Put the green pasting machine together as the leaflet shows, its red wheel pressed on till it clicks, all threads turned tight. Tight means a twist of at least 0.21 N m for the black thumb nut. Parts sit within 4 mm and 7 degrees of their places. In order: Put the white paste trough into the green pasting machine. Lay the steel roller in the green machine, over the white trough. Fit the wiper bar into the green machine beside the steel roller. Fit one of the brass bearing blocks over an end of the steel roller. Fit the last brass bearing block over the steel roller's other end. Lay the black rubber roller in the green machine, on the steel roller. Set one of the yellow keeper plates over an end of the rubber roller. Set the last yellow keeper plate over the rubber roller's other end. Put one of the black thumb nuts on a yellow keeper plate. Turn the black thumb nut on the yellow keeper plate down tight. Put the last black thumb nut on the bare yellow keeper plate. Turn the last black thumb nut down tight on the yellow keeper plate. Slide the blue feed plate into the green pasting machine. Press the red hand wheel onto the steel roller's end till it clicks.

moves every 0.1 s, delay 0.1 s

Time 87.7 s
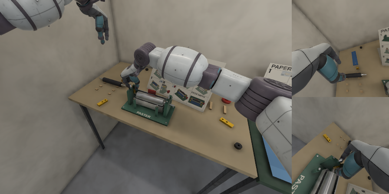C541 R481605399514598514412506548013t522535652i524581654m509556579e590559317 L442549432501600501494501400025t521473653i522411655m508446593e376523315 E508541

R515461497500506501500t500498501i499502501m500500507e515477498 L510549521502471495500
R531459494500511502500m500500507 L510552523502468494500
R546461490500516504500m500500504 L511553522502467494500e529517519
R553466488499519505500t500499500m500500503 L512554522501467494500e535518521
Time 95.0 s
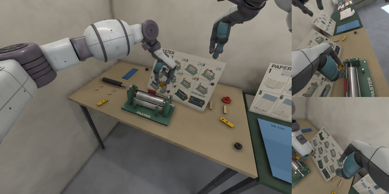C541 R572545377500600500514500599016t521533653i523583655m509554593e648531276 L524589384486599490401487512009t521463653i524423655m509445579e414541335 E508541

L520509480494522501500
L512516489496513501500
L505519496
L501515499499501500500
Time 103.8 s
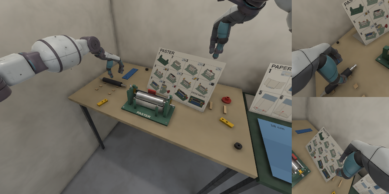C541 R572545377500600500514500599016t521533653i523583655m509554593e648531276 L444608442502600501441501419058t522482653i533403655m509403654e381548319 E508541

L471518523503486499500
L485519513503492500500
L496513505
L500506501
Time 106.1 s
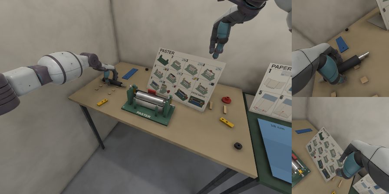C541 R572545377500600500514500599016t521533653i523583655m509554593e648531276 L433629449502600504457505410053t522479653i533406655m509406654e383557319 E508541

Lt500496500i500505500m500505500
Lt500496500i500505500m500505500
Lt500496500i500505500m500505500
Lt500496500i500505500m500505500
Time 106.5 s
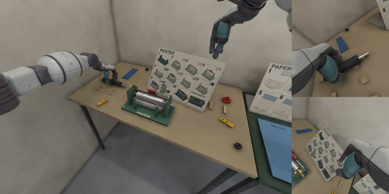C541 R572545377500600500514500599016t521533653i523583655m509554593e648531276 L433629449502600504457505410042t522474653i533412655m509412654e383557319 E508541

Lt499496500i500505500m500505500
Lt499496500i500505500m501500500
Lt500495500i500505500m500499500
Lt500495500i500500499
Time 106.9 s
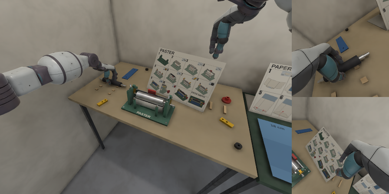C541 R572545377500600500514500599016t521533653i523583655m509554593e648531276 L433629449502600504457505410034t521470653i533416655m509415655e383557319 E508541

Lt500495500i500499500
Lt501493498i500506499m500504499
Lt502479494i499515497m500511496
Lt504466487i497522493m499518493
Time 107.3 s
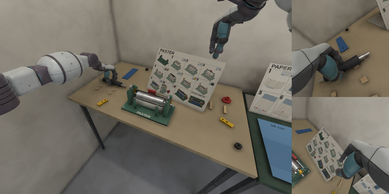C541 R572545377500600500514500599016t521533653i523583655m509554593e648531276 L433629449502600504457505410030t521466653i534416655m509415654e383557319 E508541

L501499500t504462485i497523492m499519492
L500490500t504462485i497523492
L500480500m499518493
L500468500
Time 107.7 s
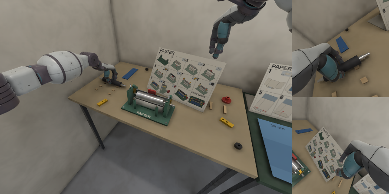C541 R572545377500600500514500599016t521533653i523583655m509554593e648531276 L433627449502600504457504410027t521465653i534418655m509417654e382556319 E508541

L502461498e494482498
L510456491502500499500e487479494
L519456482504500498500e481481490
L530464472505501497500e476486483
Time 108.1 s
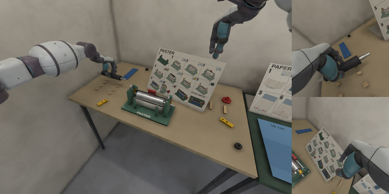C541 R572545377500600500514500599016t521533653i523583655m509554593e648531276 L436611446503600506457507410027t521465653i534418655m509417654e379549318 E508541

L538471465506501496500e476487482
L542480460507500496500
L543482459507500496500
L544484459507500496500
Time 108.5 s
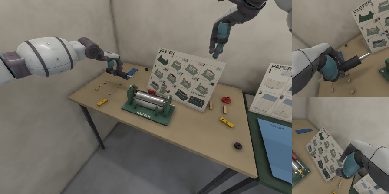C541 R572545377500600500514500599016t521533653i523583655m509554593e648531276 L452600432508598517458518411027t521465653i534418655m509417654e369544311 E508541

L544484460507501496500
L544484460507501495500e493503493
L543484460507500495500e496504496
L543483459507500496500e500508499
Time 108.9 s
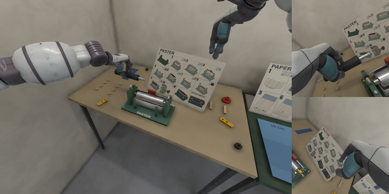C541 R572545377500600500514500599016t521533653i523583655m509554593e648531276 L472593415513595528459531414027t521465653i534418655m509417654e364546306 E508541

L544485459507501496500e502510501
L544484460508501496500e506510504
L543488460507500496500e509512507
L542492461507500496500e512515509
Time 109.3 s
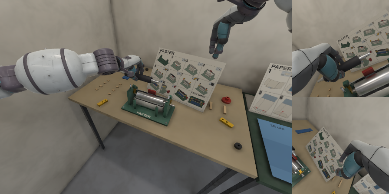C541 R572545377500600500514500599016t521533653i523583655m509554593e648531276 L491587399519590539461543419027t521465653i534418655m509417654e365550307 E508541

L539502464507501496500t506462485e514519509
L526518476e513521506
L513530488502500499500e507522501
L504531496e503519498
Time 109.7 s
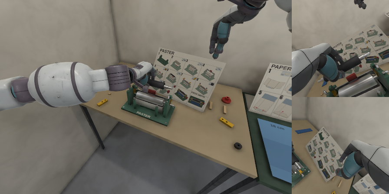C541 R572545377500600500514500599016t521533653i523583655m509554593e647531276 L504590387522586545463551422027t521465653i534418655m509418654e370558310 E508541

L500523499e502513498
L499512499e500506498
L500503499e501501500
hold
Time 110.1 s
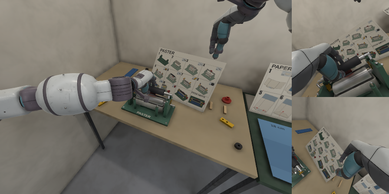C541 R572545377500600500514500599016t521533653i523583655m509554593e648531276 L505599386523586546463551423027t522466653i534418655m509418654e372564309 E508541

hold
hold
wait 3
L500501499
L500503498501499500500
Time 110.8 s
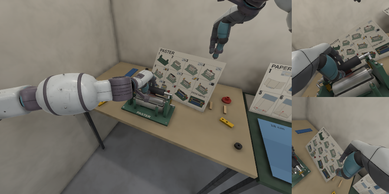C541 R572545377500600500514500599016t521533653i523583655m509554593e648531276 L505599386522586546463551422027t522466653i534418655m509418654e372563310 E508541

L500506498
L500507498
L500507499
L500507499
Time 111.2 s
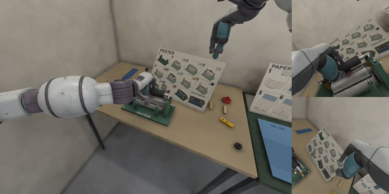C541 R572545377500600500514500599016t521533653i523583655m509554593e648531276 L505602386522586547463552423027t522466653i534418655m509418654e372566309 E508541

L500508499
L500508500
L500505500
hold
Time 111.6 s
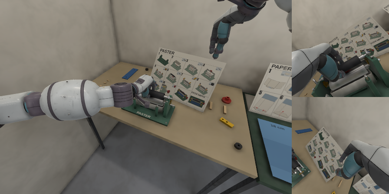C541 R572545377500600500514500599016t521533653i523583655m509554593e648531276 L505605386522586547464552423027t522466653i534418655m509418654e372568309 E508541

hold
L499500500t503470490i497517495m500513495
Lt501490498i499506499m500504499
Lt500501500i500499500m499500500
L500500499m499499500
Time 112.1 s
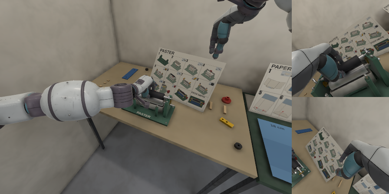C541 R572545377500600500514500599016t521533653i523583655m509554593e648531276 L505606386522586547464552423029t522466653i534417655m509417654e372568308 E508541

Li500499500
Lt500500499m500499500
Lt500502500i500497500m500497500
Lt500507499i500494499m501493499
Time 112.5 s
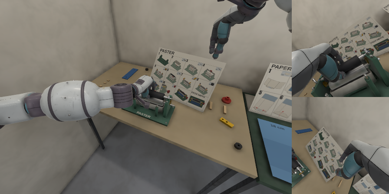C541 R572545377500600500514500599016t521533653i523583655m509554593e648531276 L505606385522586547464552423032t522468653i534416655m508415655e372568308 E508541

Lt500510500i500489499m501490500
Lt500508500i500493500m501493500
Lt500504500m500497500
Li499501500m500501500
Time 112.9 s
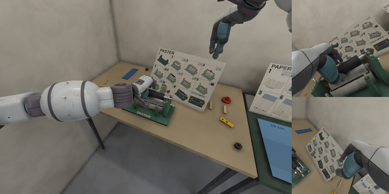C541 R572545377500600500514500599016t521533653i523583655m509554593e648531276 L505606385522586547463552423051t522477653i534406655m509406654e372568308 E508541

L500498500
L500489500e500490503
L500477500
L500467501t500499500
L498462501499499500500
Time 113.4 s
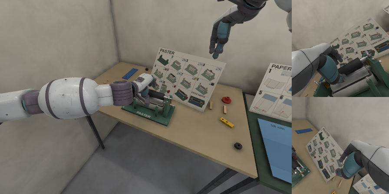C541 R572545377500600500514500599016t521533653i523583655m509554593e648531276 L505601385522586547464552423050t522477653i533407654m509408654e372565309 E508541

L486463502496493499500e496477502
L471469504492486497500e490478497
L455488507488480496500e488485492
L444507509486475496500e485495488
